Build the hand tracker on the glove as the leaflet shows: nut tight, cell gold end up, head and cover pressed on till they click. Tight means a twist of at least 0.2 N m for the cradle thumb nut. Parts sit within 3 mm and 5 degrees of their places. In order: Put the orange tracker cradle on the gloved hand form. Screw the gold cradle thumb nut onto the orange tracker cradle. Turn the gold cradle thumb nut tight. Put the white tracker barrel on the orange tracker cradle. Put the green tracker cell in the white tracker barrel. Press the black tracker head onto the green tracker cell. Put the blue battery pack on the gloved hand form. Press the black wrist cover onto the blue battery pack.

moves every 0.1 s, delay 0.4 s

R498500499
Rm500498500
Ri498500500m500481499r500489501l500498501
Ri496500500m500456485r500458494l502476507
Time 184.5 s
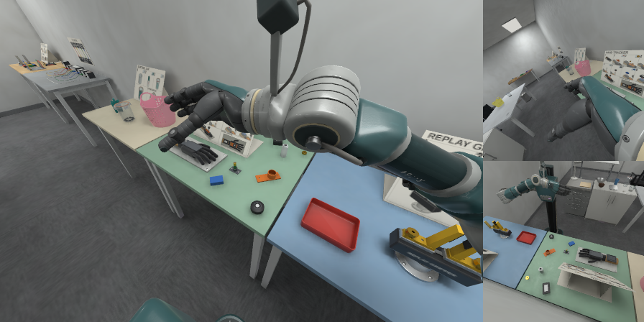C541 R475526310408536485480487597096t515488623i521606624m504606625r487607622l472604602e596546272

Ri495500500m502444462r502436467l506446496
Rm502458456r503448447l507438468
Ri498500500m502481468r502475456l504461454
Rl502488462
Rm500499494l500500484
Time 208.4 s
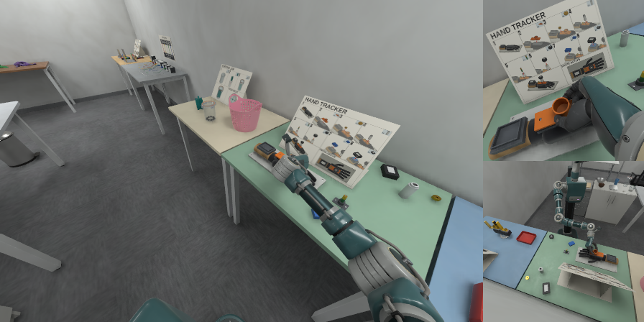C541 R560615388489560579599503512021t514521624i514570625m506545563r490543556l478542551e577595273

hold
hold
R499499500
hold
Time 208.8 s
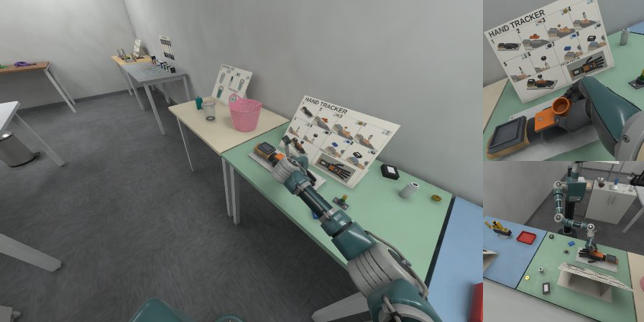C541 R560616388489560579599503512021t514521624i514570625m506545563r490543556l478542551e576595273

hold
R499500499
hold
hold
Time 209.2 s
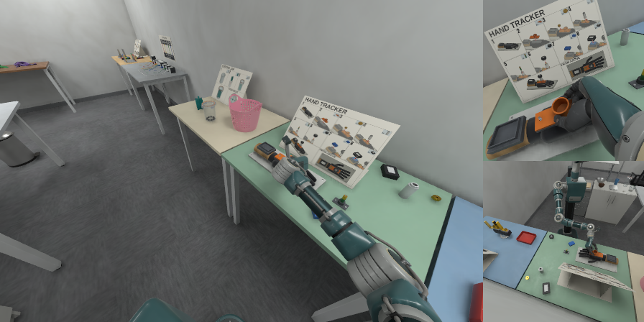C541 R560616388489560579599503512021t514521624i514570625m506545563r490543556l478542551e576595273

R498501499t500513497i502487497
Rt500501500i500499500
Rt500499500i500501500
R499500499t500498500i500501500
R499499499t500498500i500501500
R500496498t500497500i500502500
R503490490499499499500t500493500i500508500m500499504r500498502l500499502
R509484481497499499500t500498500i500504500m500499505r500498504l500499504
R521482471494498499500t501498500i501504500m500499507l500499503
R531484465492497499500t501501500m500500506l501498503e536494477
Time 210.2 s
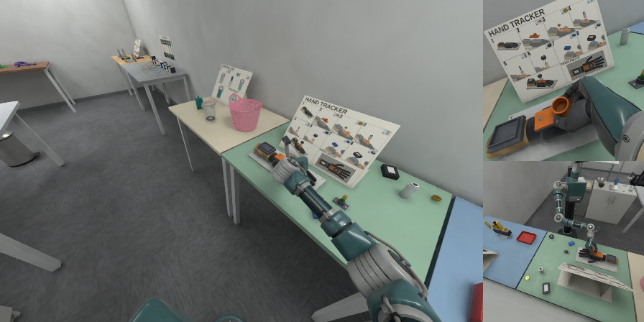C541 R560616387489560579599503512026t514518624i514573625m506545563r490543556l478542551e576595273

R539488463491497498500m500500506r500499505l501498503e540491473
R543490465491497498500l501499503e538489471
R544492467490497498500r500500504e535489470
R545493468490497498500r500500502l500500502e532488470
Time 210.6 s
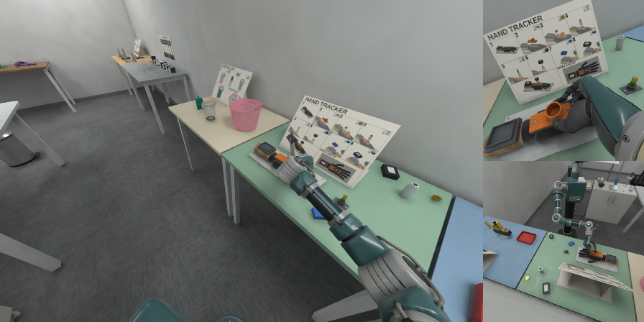C541 R564611381488563576599502514031t514514624i515578625m506543568r490541560l478540554e583595269

R545494470490497498500r500500502e529487470
R546494471491497498500r500500501e527486470
R547493472491496498500e525485470
R547494472491496497500e522485471
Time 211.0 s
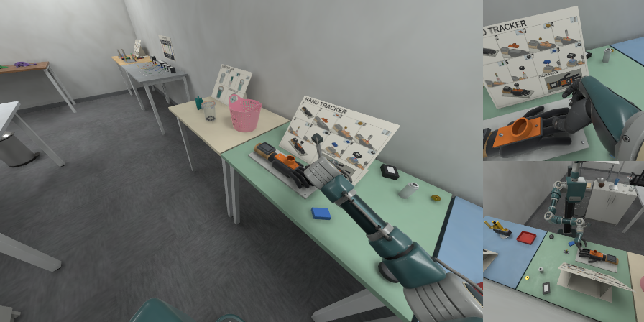C541 R583607365487574566598502518031t515515624i515579625m506543574r490540565l479539558e601590254

R548494473491497497500e519484473
R547495474491497497500e516485475
R548495475491497497500e514485477
R548495475491497497500e512486479
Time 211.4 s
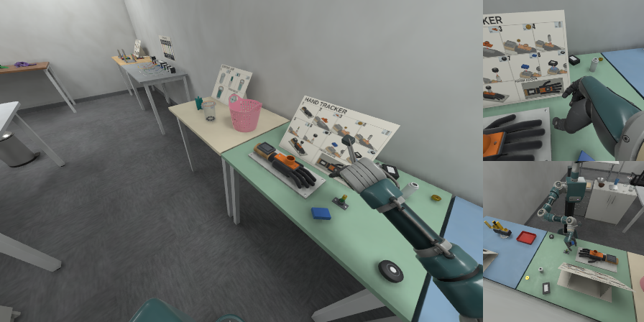C541 R600606354486581557598502522031t515515624i515579625m506543574r490540566l478539559e609586245

R549495476491497497500e511485481
R549495477491497497500
R550496477491497497500
R549496477491497497500
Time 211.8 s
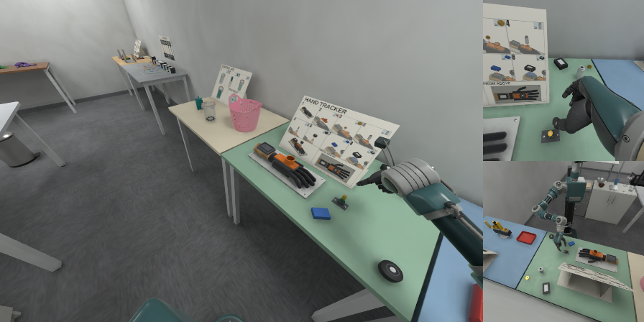C541 R622604342487589544596501527031t515515624i515579625m506543574r490540566l478539559e617579233

R548497479491497497500
R545497482492498496500
R538497485494498497500
R529498488496499498500
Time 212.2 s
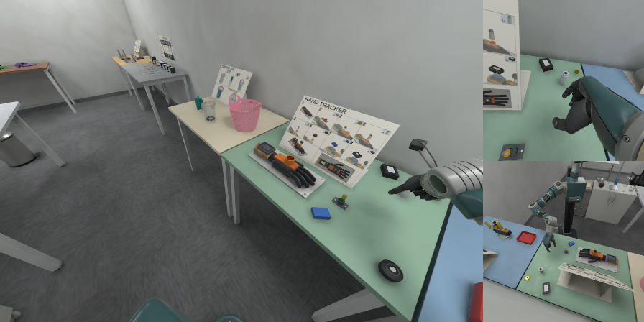C541 R639602334488593534595501530031t515515624i515579625m506543574r490540566l478539559e619574228

R516498493
hold
R498499500500500499500
R498499500
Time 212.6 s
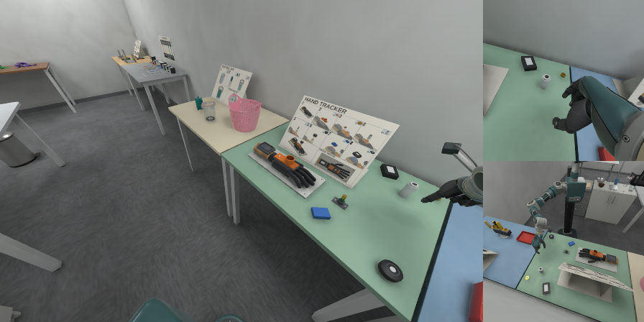C541 R659602325491597522594501534031t515515624i515579625m506543574r490540566l478539559e621570226

hold
hold
hold
hold
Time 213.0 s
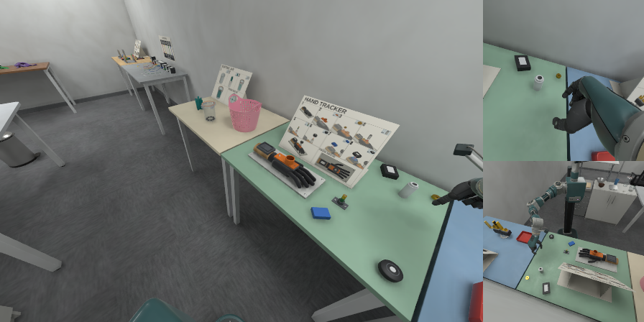C541 R662602324492597521594501534031t515515624i515579625m506543574r490540566l478539559e621570226

R498499500
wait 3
B502501500
B509504500
R498499500 B520508500
Re501496500 B531512500
B540516500
B546519500
